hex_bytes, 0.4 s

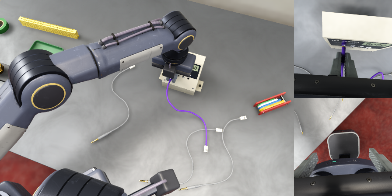R -67 468 -2, 0 100 0, 51 0 -86, 110. L 50 707 384, 0 100 1, 94 0 -35, 7. Camera 787, -3 91 41, 100 4 0

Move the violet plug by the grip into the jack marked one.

7F17FD7F88008008010007F97FF800800800801C8F
